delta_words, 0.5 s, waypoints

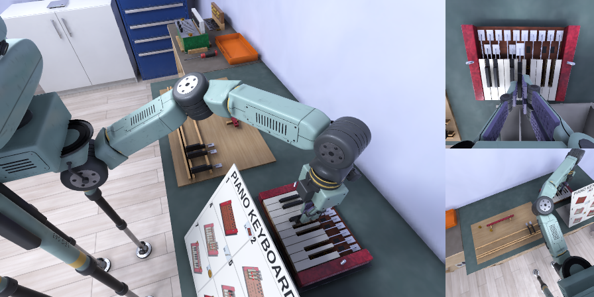R 187 533 274, -1 100 0, 29 0 -96, 8. Base. Camera 641, -3 73 68, 100 4 0

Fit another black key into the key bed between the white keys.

R right 1 down 11 tipaway 0 close 8 B500500500
